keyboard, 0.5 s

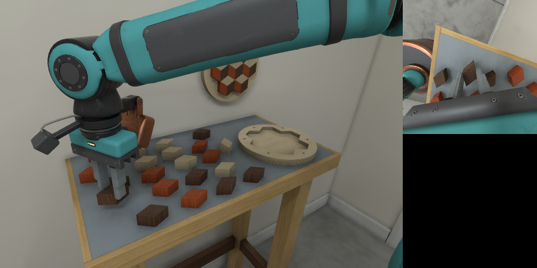R -162 290 355, 0 100 0, -90 0 44, 29. Camera 342, 1 44 90, 100 -2 0

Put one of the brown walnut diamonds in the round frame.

> d79 r11 w54 q10 x5
